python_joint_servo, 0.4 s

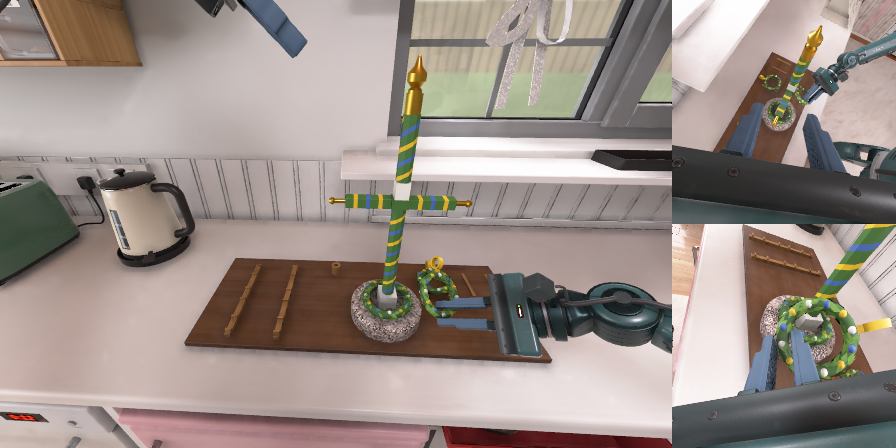R joints 97 81 -115 123 -39 23 74, 420 -183 106, 38 81 -44, 83 -9 55, 17. L joints 123 25 -78 60 -49 88 -27, 503 53 487, 14 -70 -70, -98 -20 0, 44. Torso joints 372. Base. Head 0 31. Camera 119 0 461, 86 0 -51, 0 -100 0
right.servo_j([1.692, 1.414, -2.014, 2.139, -0.678, 0.408, 1.287])
right.gripper.move(0.017)
left.servo_j([2.153, 0.445, -1.356, 1.040, -0.859, 1.533, -0.479])
left.gripper.move(0.044)
torso.move(0.372)
base.move(0.000, 0.000, 0.000)
head.move(0.001, 0.539)

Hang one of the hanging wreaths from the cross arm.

right.servo_j([1.624, 1.193, -2.075, 2.398, -0.619, -0.261, 1.047])
right.gripper.move(0.000)
left.servo_j([2.152, 0.447, -1.357, 1.043, -0.860, 1.531, -0.478])
head.move(0.002, 0.537)
